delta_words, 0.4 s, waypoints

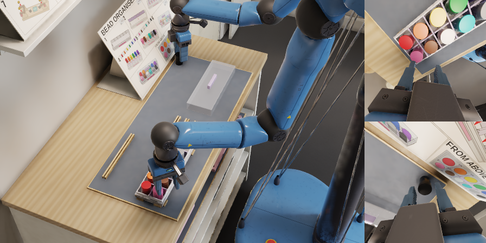R -14 1293 1586, 0 100 0, -37 0 93, 46. L -53 1263 937, 0 100 0, 93 0 37, 46. Base. Camera 1344, -1 72 69, 100 1 0

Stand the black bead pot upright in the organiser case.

R right 0 close 40 B500500500
